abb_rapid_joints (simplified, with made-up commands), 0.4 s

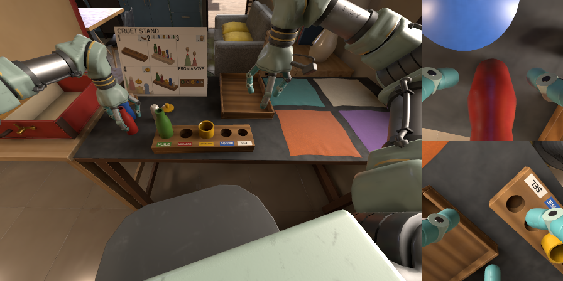R joints 105 54 -81 104 -128 137 91, 460 -301 189, 0 0 -100, 0 100 0, 74, tips 0 -45 146, 39 22 147, -39 23 146. L joints 99 23 -103 65 -110 103 -51, 617 169 64, 0 0 -100, 50 -87 0, 75, tips 0 46 147, 39 -23 147, -39 -23 147. Torso joints 245. Base. Head -16 50. Camera 100 -22 475, 61 -18 -77, -28 -96 0
T_ROB_R: MoveAbsJ [104.9,53.7,-81.2,103.8,-128.0,136.9,91.2], v10, fine, tool0;
T_ROB_R: g_MoveTo 74.0;
T_ROB_R: Set_thumb [0.0,-44.7,146.3];
T_ROB_R: Set_index [38.9,22.4,146.6];
T_ROB_R: Set_middle [-39.2,22.9,146.3];
T_ROB_L: MoveAbsJ [99.4,22.8,-102.9,65.4,-110.4,102.8,-51.0], v10, fine, tool0;
T_ROB_L: g_MoveTo 75.0;
T_ROB_L: Set_thumb [0.0,45.6,147.0];
T_ROB_L: Set_index [39.3,-22.8,146.5];
T_ROB_L: Set_middle [-39.3,-22.7,146.6];
Set_torso [244.7];
Set_base [0.0,0.0,0.0];
Set_head [-16.2,50.2];

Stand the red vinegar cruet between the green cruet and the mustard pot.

T_ROB_R: g_MoveTo 73.6;
T_ROB_R: Set_thumb [0.0,-44.3,146.3];
T_ROB_R: Set_index [38.6,22.1,146.5];
T_ROB_R: Set_middle [-38.9,22.7,146.5];
T_ROB_L: MoveAbsJ [99.1,22.8,-102.9,65.4,-110.4,102.5,-50.9], v10, fine, tool0;
T_ROB_L: g_MoveTo 69.9;
T_ROB_L: Set_thumb [0.0,40.6,147.0];
T_ROB_L: Set_index [35.3,-20.8,146.5];
T_ROB_L: Set_middle [-35.3,-20.7,146.6];
